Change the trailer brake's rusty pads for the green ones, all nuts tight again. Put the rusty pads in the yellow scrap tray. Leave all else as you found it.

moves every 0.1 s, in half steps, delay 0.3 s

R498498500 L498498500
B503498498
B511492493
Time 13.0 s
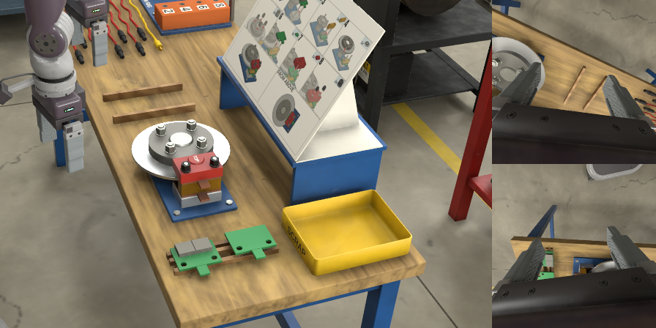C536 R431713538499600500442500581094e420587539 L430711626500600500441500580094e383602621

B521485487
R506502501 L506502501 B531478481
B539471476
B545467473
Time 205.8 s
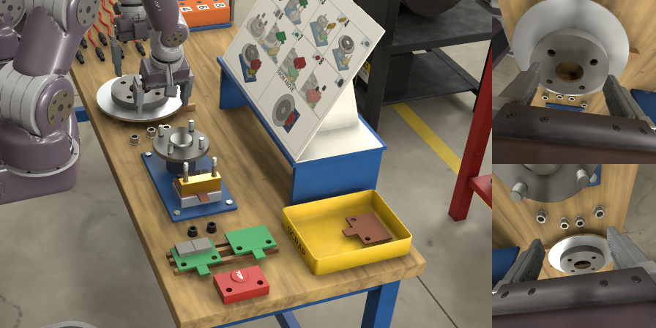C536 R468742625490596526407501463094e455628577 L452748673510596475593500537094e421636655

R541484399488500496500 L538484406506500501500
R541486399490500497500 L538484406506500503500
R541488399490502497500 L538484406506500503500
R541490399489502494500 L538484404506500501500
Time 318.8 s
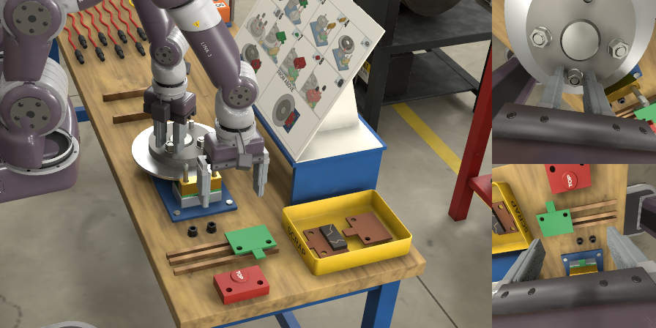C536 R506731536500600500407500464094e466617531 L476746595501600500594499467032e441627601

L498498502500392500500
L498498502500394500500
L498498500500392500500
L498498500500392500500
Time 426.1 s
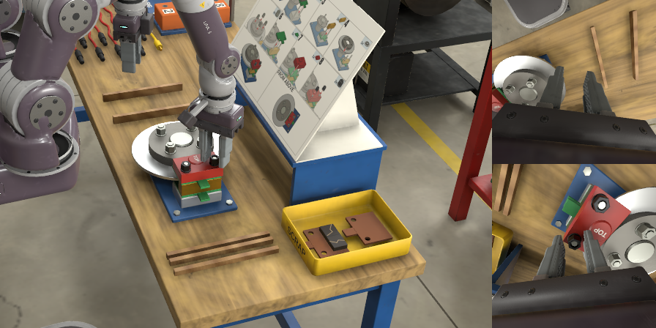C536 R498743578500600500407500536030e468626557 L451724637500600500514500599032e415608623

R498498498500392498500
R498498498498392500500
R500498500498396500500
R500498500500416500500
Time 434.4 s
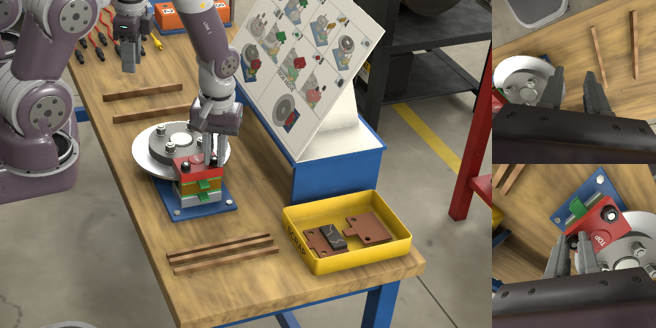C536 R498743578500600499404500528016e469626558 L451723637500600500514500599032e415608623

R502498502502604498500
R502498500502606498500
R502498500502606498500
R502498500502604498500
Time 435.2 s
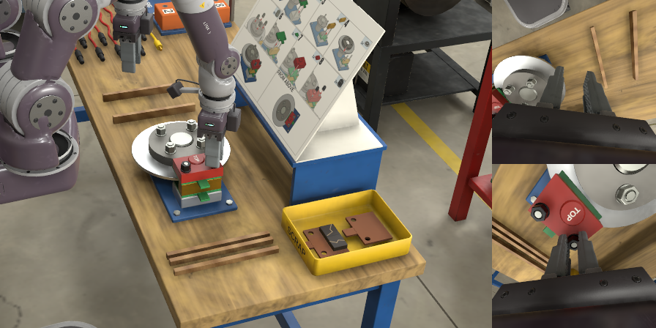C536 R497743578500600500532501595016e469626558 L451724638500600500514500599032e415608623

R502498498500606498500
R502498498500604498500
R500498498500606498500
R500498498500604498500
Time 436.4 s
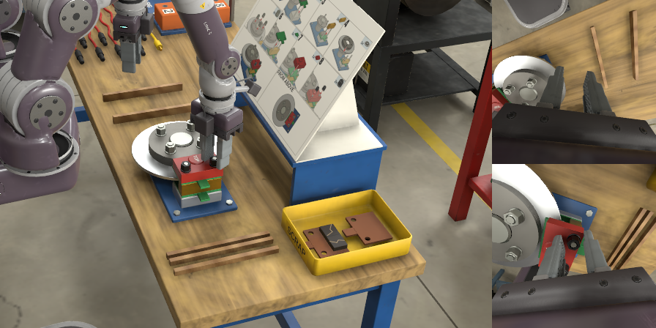C536 R498743578500600500580500440030e469626557 L451724637500600500514500599032e415608623

R498498498500394500500
R498498498500396498500
R498498500500396498500
R498500500500396500500
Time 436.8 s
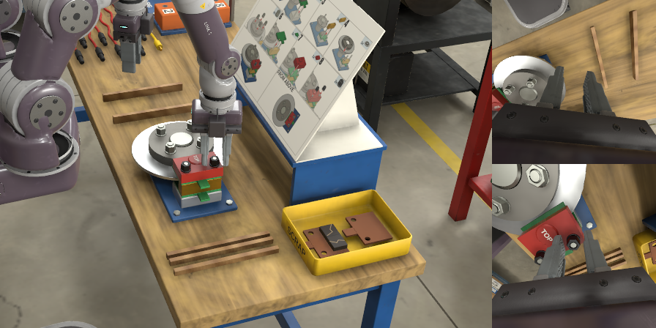C536 R498743578500600500599500513030e469626558 L451724637500600500514500599032e415608623

R498500498498394500500
R500498498498396500500
R498498500500396500500
R498498500500396500500
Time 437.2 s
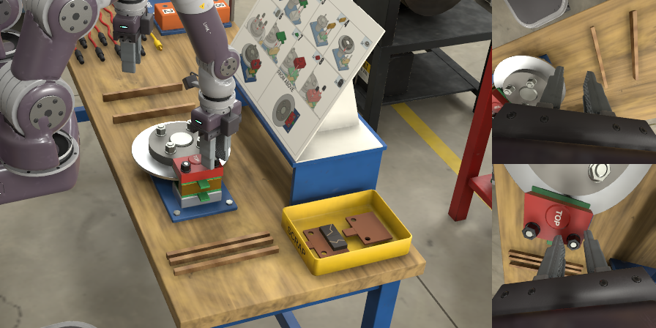C536 R498743578500600500559500581030e468626557 L451724637500600500514500599032e415608623

R498498498498394500500
R498498500498394500500
R498498500500394500500
R500498498500396500500
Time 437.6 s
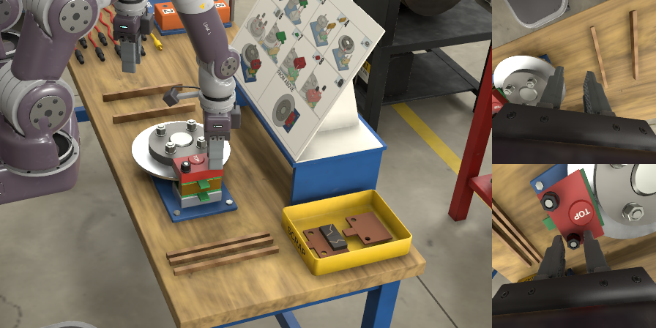C536 R498743578500600500482500598030e468626557 L451724637500600500514500599032e415608623

R500500498500396500500
R498500500500394500500
R498498500498396500500
R498498500498400498500
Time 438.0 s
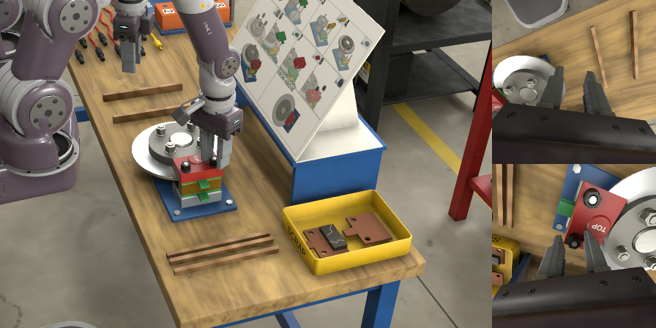C536 R498743578500600500422500562030e469626557 L451724637500600500514500599032e415608623

R498498500500430498500
R498498498500462500470
R498498498500484500500
R500498500500494500500
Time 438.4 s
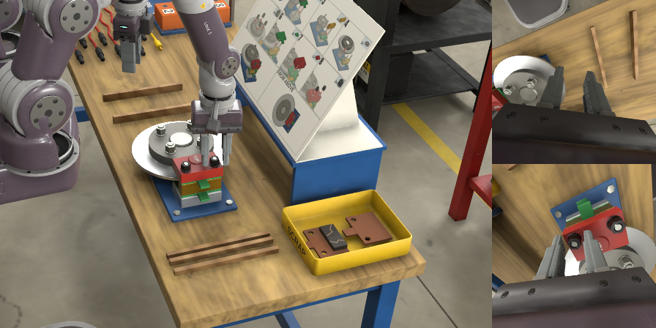C536 R498743578500600500401500488030e469626558 L451724637500600500514500599032e415608623

hold
hold
R500498500500546500500
R500498500502592500500
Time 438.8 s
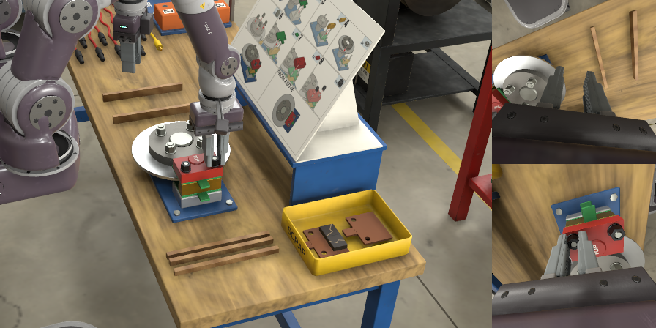C536 R498743578500600500405500469016e469626558 L451723637500600500514500599032e415608623

R500498500502606498500
R500498500500608498500
R500498500500608500500
R500498500502606500500
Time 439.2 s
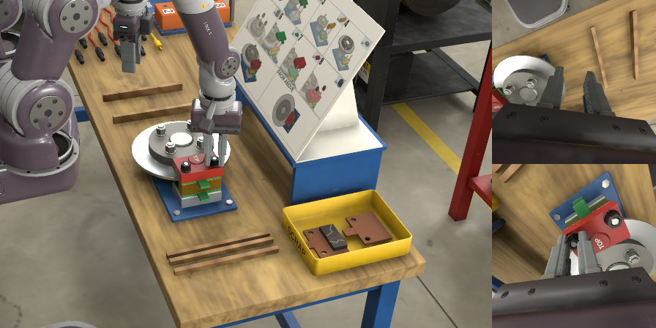C536 R498743578500600500401500513016e469626558 L451724637500600500514500599032e415608623

R500498500502608500500
R500498500502608500500
R500498500502608498500
R500498500502606498500
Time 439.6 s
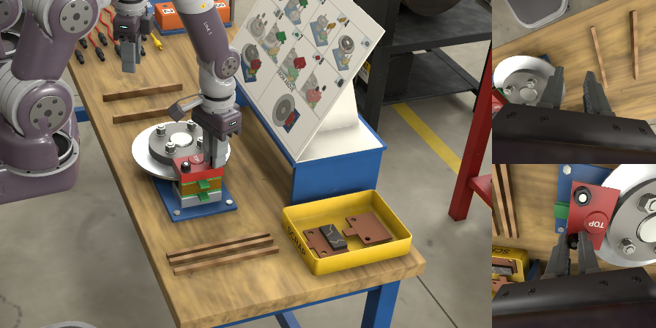C536 R498743578500600500443500582016e469626558 L451724637500600500514500599032e415608623

R500498500502608500500
R500498500502602500500
R500498500500574498500
R500498500500544498500
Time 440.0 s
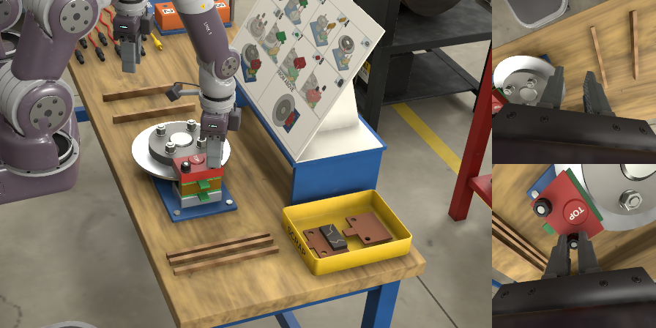C536 R498743578500600500522500598016e469626558 L451724637500600500514500599032e415608623

R500498500502532498500
R500498500502530500500
R500498500500530500500
R500498500500530498500
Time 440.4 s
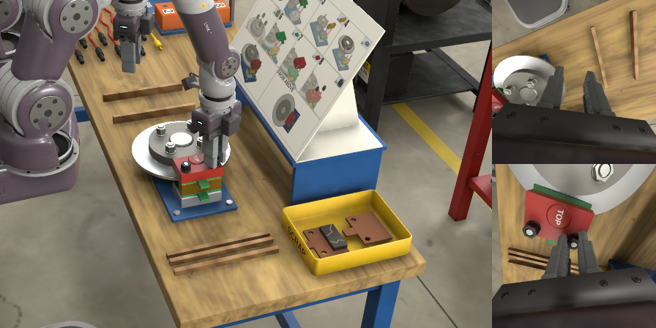C536 R498743578500600500566500575016e469626558 L451724637500600500514500599032e415608623

R500498500500522498500
R500498500500514500500
R498498500500498500500
hold
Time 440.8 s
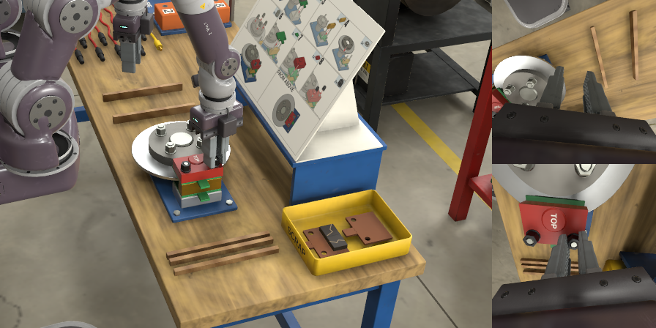C536 R498743578500600500581500559016e469626558 L451724637500600500514500599032e415608623

hold
hold
hold
R498498500500496500514
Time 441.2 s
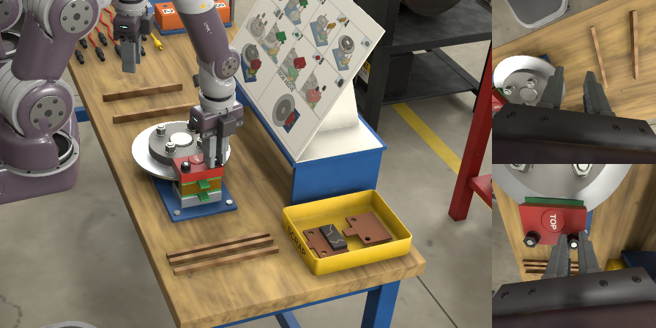C536 R498743578500600500582500558016e469626558 L451724637500600500514500599032e415608623

hold
hold
R498498498500498500500
hold
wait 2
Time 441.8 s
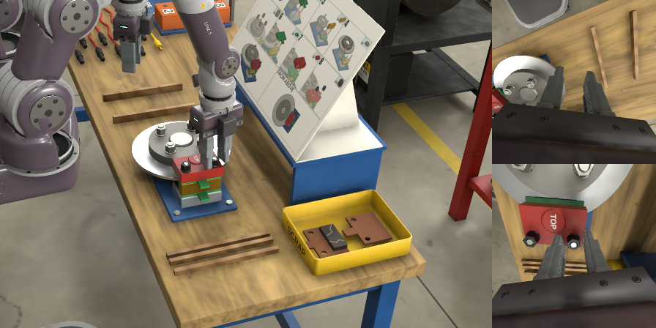C536 R498743578500600499581500559030e469626558 L451724637500600500514500599032e415608623

hold
R498488500
R498476498500496500540
R495460489500478500500
R493448477500456500500
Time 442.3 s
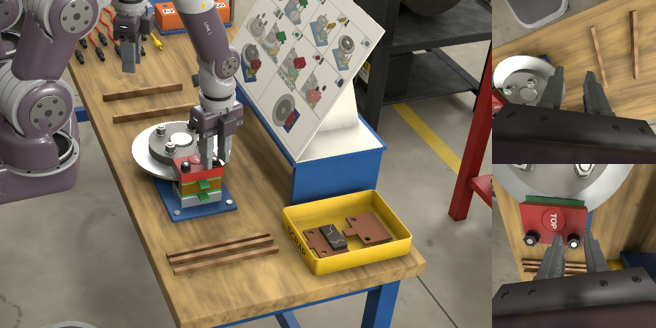C536 R498743578500600499580501560030e469626558 L451724637500600500514500599032e415608623

R490448460500432500500
R486458445500416500500
R483470435500408500500
R482478429498408500500
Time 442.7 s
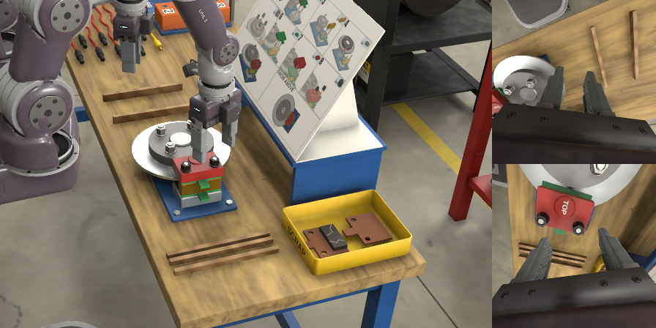C536 R497734575500600500563500577070e465620554 L451724638500600500514500599032e415608623

R484484431498414500500
R485490439498426500500
R488494456498446500500
R492496473498468502500
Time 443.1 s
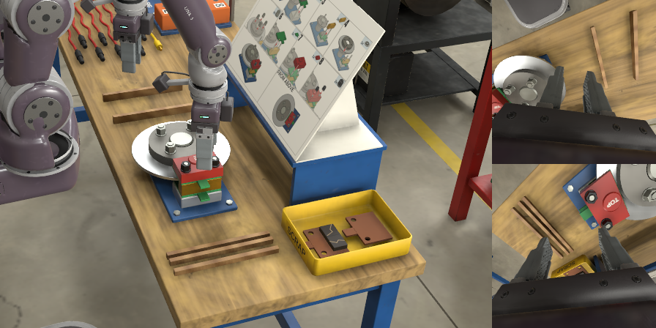C536 R493728561501600501500499600070e459613544 L451724637500600499514501599032e415608623

R496498487498486502500
R499500496498496500500
hold
hold
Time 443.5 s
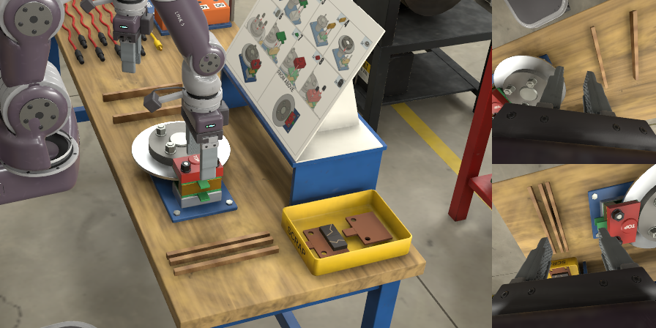C536 R491726552500600501465499594070e456610538 L451723637500600500514500599032e415608623

hold
hold
R498498500
hold
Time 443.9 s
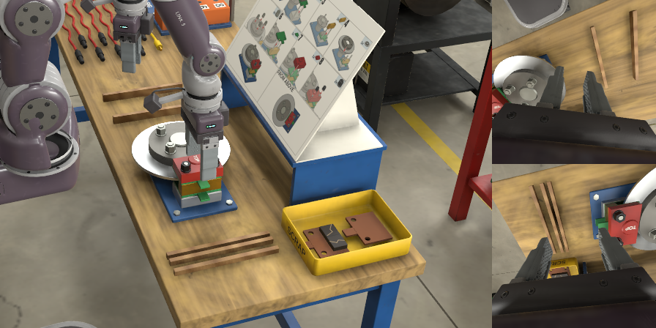C536 R491727552500600500464500593070e456611538 L451724637500600500514500599032e415608623

hold
hold
hold
hold
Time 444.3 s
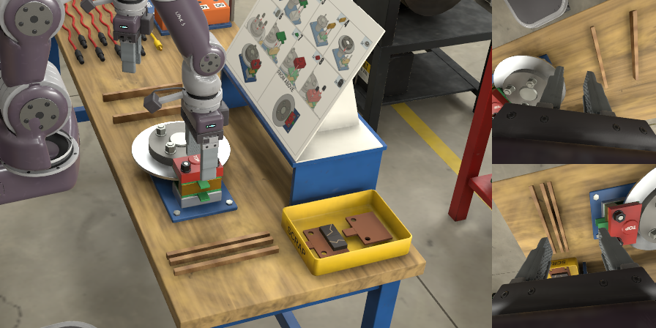C536 R491727552500600500464500593070e456611538 L451724637500600500514500599032e415608623

hold
hold
hold
hold
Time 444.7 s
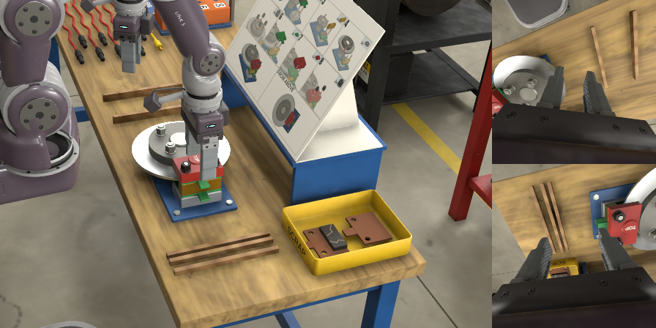C536 R491727552500600500464500593070e456611538 L451724637500600500514500599032e415608623

done
